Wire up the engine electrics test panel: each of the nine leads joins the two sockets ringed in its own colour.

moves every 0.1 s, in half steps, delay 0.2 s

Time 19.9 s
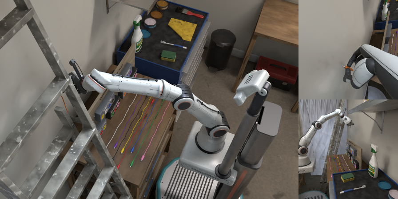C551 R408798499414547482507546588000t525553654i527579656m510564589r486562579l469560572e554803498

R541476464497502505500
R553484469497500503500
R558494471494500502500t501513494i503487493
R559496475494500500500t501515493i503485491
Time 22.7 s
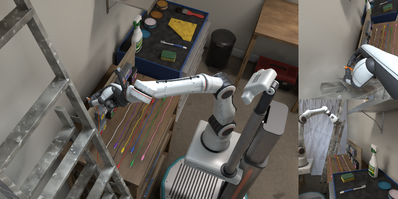C551 R457792481412541478506556583000t525553654i527579656m510564589r485561579l469560572e606785506

B477484500
hold
hold
hold
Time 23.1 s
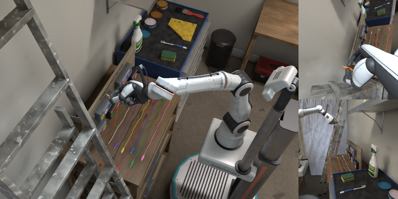C551 R473791484412541478506556583000t525552654i527579656m510564589r485561579l469560572e618785508

Ri501494497
hold
hold
Rt500507498i501493497
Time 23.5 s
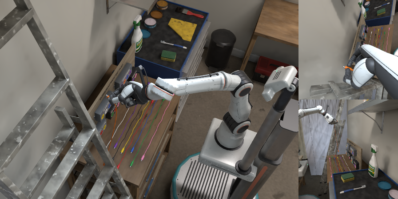C551 R472792484412542478506556583000t525552654i527579656m510564589r485561579l469560572e618785508

hold
hold
hold
hold
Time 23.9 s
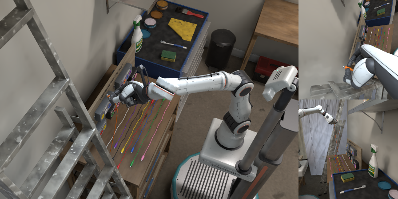C551 R472792484412541478506556583000t524553654i526579656m510564589r485561579l469560572e618785508

hold
hold
hold
hold
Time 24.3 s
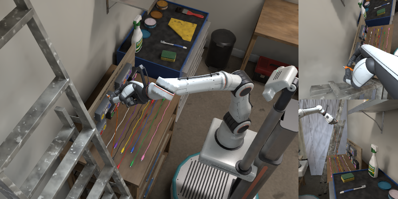C551 R472792484412541478506556583000t524553654i526579656m510564589r485561579l469560572e618785508

hold
hold
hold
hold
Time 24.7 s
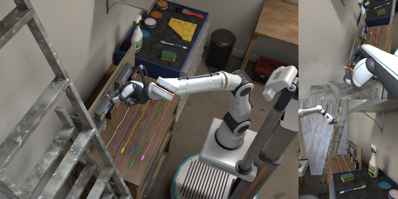C551 R472792484412541478506556583000t524553654i526579656m510564589r485561579l469560572e618785508

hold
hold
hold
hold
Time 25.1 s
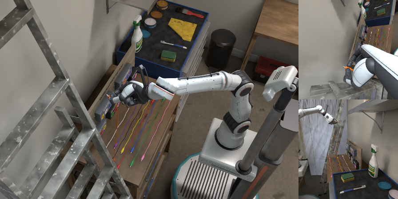C551 R472792484412541478506556583000t524553654i526579656m510564589r485561579l469560572e618785508

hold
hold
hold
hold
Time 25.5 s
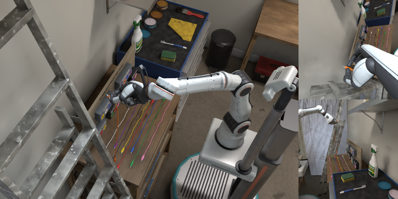C551 R472792484412541478506556583000t524553654i526579656m510564589r485561579l469560572e618785508

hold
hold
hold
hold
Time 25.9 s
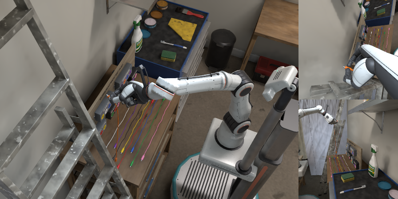C551 R472792484412541478506556583000t524553654i526579656m510564589r485561579l469560572e618785508

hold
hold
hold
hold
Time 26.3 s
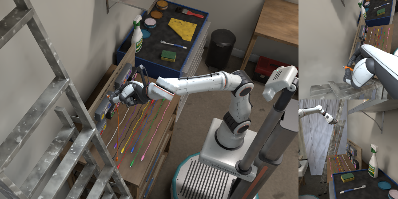C551 R472792484412541478506556583000t524553654i526579656m510564589r485561579l469560572e618785508

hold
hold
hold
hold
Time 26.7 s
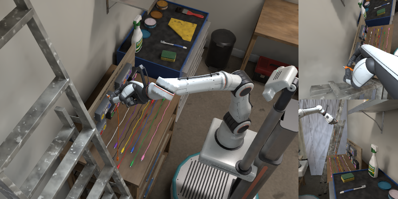C551 R472792484412541478506556583000t524553654i526579656m510564589r485561579l469560572e618785508

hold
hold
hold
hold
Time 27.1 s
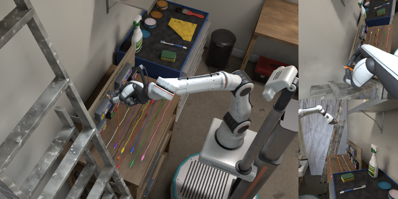C551 R472792484412541478506556583000t524553654i526579656m510564589r485561579l469560572e618785508

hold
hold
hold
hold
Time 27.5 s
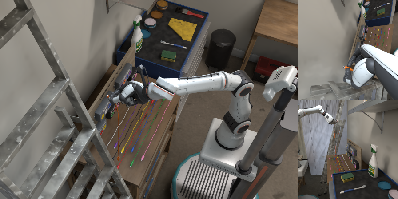C551 R472792484412541478506556583000t524553654i526579656m510564589r485561579l469560572e618785508

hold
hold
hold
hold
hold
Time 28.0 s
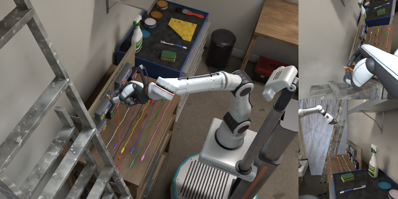C551 R472792484412541478506556583000t524553654i526579656m510564589r485561579l469560572e618785508

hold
R519502515t501506498i501492496
R538508528501498497500t501505498i501493496
R549510535503498495500
R549510535503498495500t501507497i501492495
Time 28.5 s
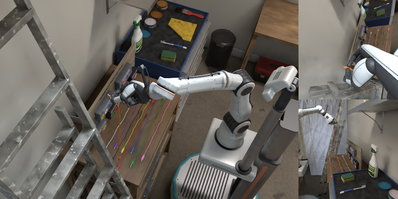C551 R475793487412542478506556583000t524553655i526579656m510564589r485561579l469560572e622784510

R549512535503498495500i502491495
R549512535503498495500t501509496i502490494
R549512535503498495500i502489494
R547512536503498495500t502511495i503488493
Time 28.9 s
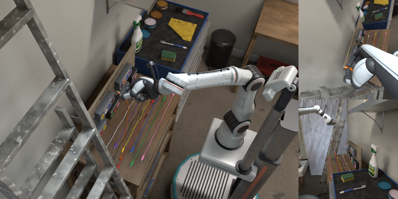C551 R486796494414545477505554584000t525553654i526579656m510564589r485561579l469560572e634782515

R547510538505500494500
R549510537505500494500i502489493
R549512535503498495500
R545516538502498493500
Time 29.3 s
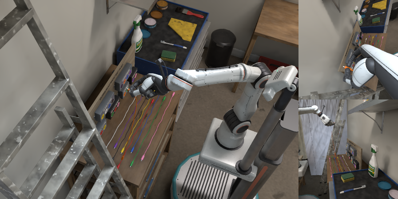C551 R496799501415548477506551586000t526553654i528578656m510564589r485561579l469560572e644782520

R540528546505500490500
R534542554507500487500
R528554563507500483500
R523558566509502481500
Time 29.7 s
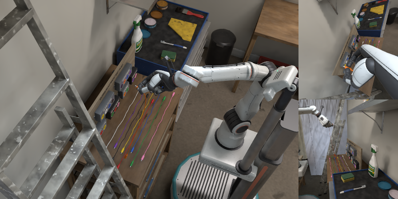C551 R505806511419554477507548587000t526553654i526578656m510564589r485561579l469560572e654783522

R520562565509502481500
R520564565509502481500
R520564565509502481500
R518564564509502481500t500510496
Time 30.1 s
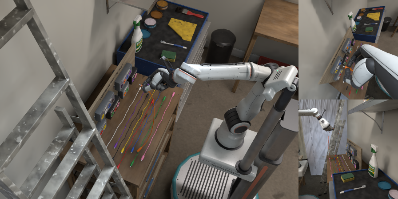C551 R510820525427565481513542590000t526553654i526578656m510564589r485561579l469560572e656784520

R517568562507504481500
R515572560505504484500
R514576558505504484500
R513578557503504484500
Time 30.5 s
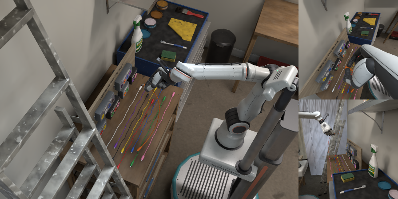C551 R514835539436575484519536591000t525553654i526578656m510564589r485561579l469560572e655783518

R510580553504504486500
R510584551504504486500
R510586551502506487500
R508586552502506487500
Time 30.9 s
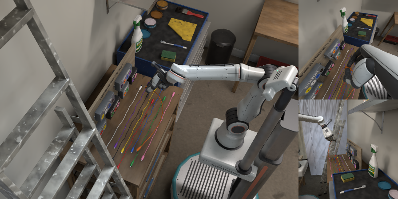C551 R516856552445583488526531592000t525553654i526578656m510564589r485561579l469560572e650783516

R508586552502504487500
R505586549503504489500
R500588546503504489500
R494590542503504489500
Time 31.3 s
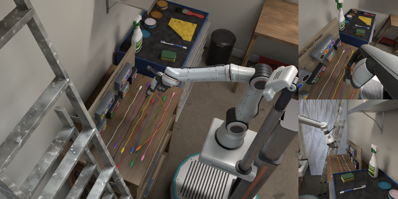C551 R518873562452587489530528591000t525553654i526578656m510564589r485561579l469560572e640782517

R487592538505504490500
R479590534506504492500
R472592530506504492500
R467588527506504494500
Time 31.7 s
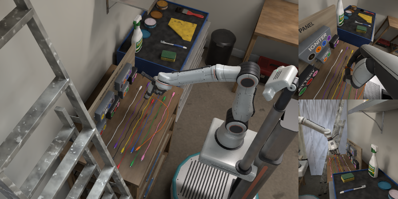C551 R515893570459591492534523591000t525553654i526578656m510564589r485561579l469560572e624783521

R454578527507504496500
R444562528505502496500
R447538525
R460514519
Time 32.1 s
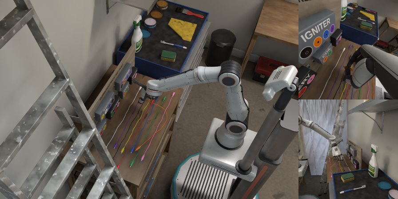C551 R506911577464593496537519591000t525553654i526578656m510564589r485561579l469560572e605789526

R474500510503500501500
R487496504
Rt500506497i502492495
Rt499503499i501495497
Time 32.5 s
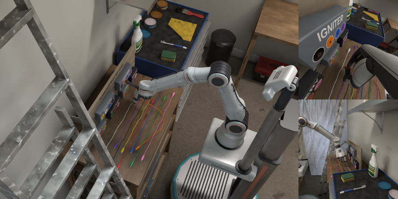C551 R499913580464593497537517591000t525553654i526578656m510564589r485561579l469560572e598792528

hold
R500498500
hold
hold
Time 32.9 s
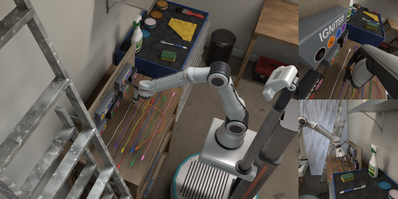C551 R499913580464593497537517591000t524552655i526579656m510564589r485561579l469560572e598792528

hold
hold
hold
R502498499
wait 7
R486498510499506503500
R473500521499510504500
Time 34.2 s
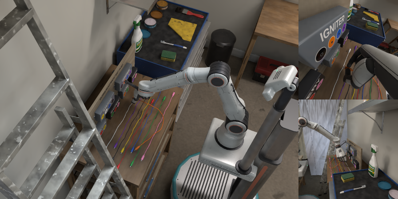C551 R499913580464593497537517591000t524552655i526579656m510564589r485561579l469560572e598792528

R469502522499508503500
R472500519t500505498i501494497
R477498513501502502500t501507497i502493496
R481498508t500505498i501494497
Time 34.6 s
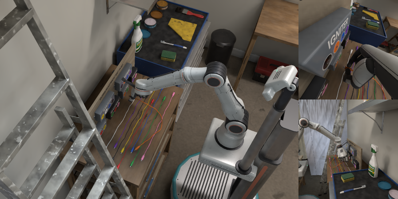C551 R492913584462593498542519589000t524552655i526578656m510564589r485561579l469560572e593796530

R487498504t500504498i501495497
R489498505
R491498505
R493498504
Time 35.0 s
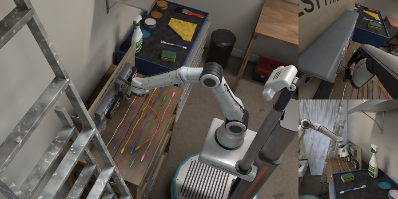C551 R489913586462592499542519589000t524552655i526579656m510564589r485561579l469560572e590798531

hold
hold
Rt502506498i501493496
Rt502507497i501492495
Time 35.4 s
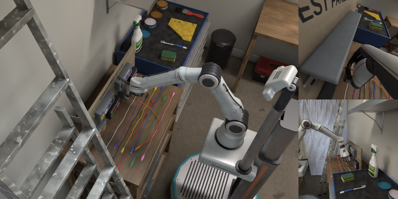C551 R488913586462592499542519589000t523552654i526579656m510564589r485561579l469560572e589798531

Rt502508497i502491495
Rt503512495i503488493m500499501r500500501l501499501
R498494501t504521489i505480486m500499502r500499502l501499502
Rt505527485i506474482r500500501l501499501
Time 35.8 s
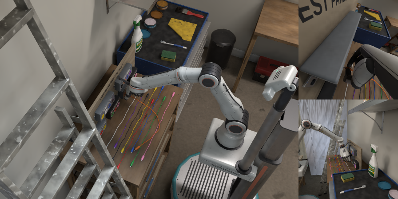C551 R488913586462592499542519589000t524552654i526578656m510564589r485561579l469560572e589798531

R496492501t505527485i505474481m499500500
Rt505528485i506473481r500501499
R499498504l500500499
R499502504i506472480m500500499r500500499
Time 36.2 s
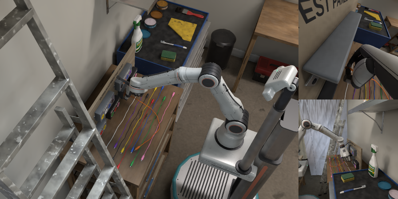C551 R487913586462592499542519589000t524554654i526579657m509563590r485561581l469559573e589798531

R499504504
hold
R499500504497502497500
R497498505496502495500
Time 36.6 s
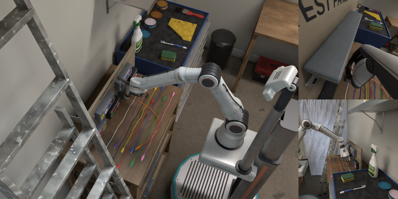C551 R487913586461592499542519589000t523554654i526579657m509564589r486561580l468559572e589799531

R497496505498502494500
R497496503498502494500
R495494504496502495500
R492494507497502497500
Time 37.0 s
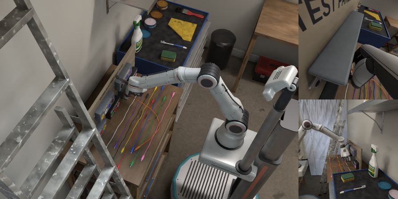C551 R487913586465594498544519588000t523554654i526578657m509563589r486561580l468559572e587800532

R486496509499500498500
R482496510
R484496509t506528483i506473481
R492496507
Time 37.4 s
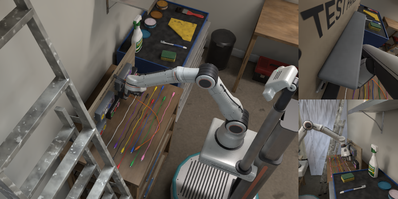C551 R486913586467594497545519587000t522554654i526579657m509563589r486561580l468559572e585802532

hold
hold
R497496505t503515493i503485492
R501496504t500499500i500499500
R504496501i500501500
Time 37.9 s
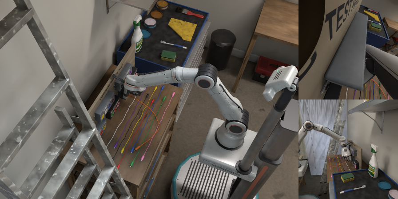C551 R486913586467594497545519587000t522554654i526579657m509563589r486561580l468559572e585802532

R506496500t500498500i500502500
R512490498t500498500i500503500
R520482496t500497500i500503500
R535476491t501494500i499507500m500499506r500497504l501498504
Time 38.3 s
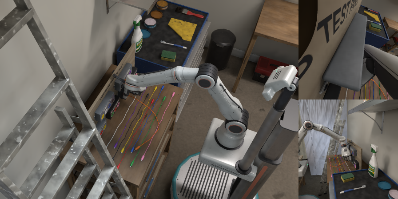C551 R486912587467594497545519587000t522552655i526581657m509563589r486561580l468559572e586800532

R551474482t502496500i499505499m500498510r501496505
R565472465502494499500t502497500m500499512r500498509l501498508
R569472447506486500500m500500509r500499506l501499507
R564474422513476500500t501499500i500501500m500500506l501500505
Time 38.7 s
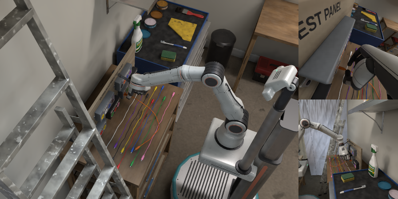C551 R498906581467594497542518589007t524547655i525587657m509561600r486558587l469556578e596794529

R556478403517466501500m500500503r500500503
R544486392517458501500m500500502r500500503l500500502
R535496389513456502500r500500503
R526506387511454503500r500500503
